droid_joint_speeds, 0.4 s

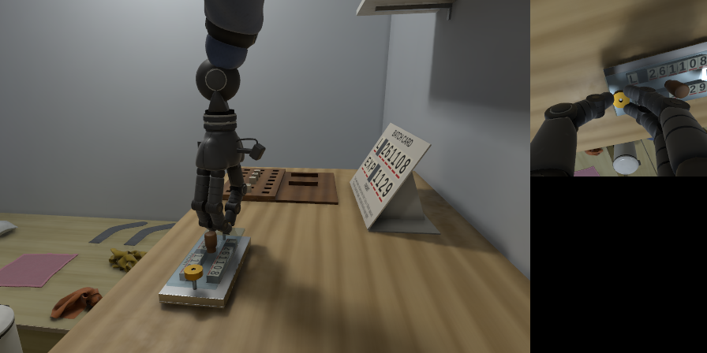R joints 89 107 -123 124 -61 -18 -62, 288 -652 862, 0 0 -100, -96 28 0, 13, tips 0 -18 176, 15 16 177, -15 19 178. Torso joints 843. Base. Camera -299 -848 1122, 94 18 -27, 19 -98 -1

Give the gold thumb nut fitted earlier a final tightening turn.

[0.05, 0.01, -0.04, 0.00, -0.01, -0.02, 0.50, 1.00, 0.000, 0.000, 0.000, 0.000, 0.000, 0.000, 0.000, 0.000, 0.000, 0.002, 0.000, 0.000, 0.000]
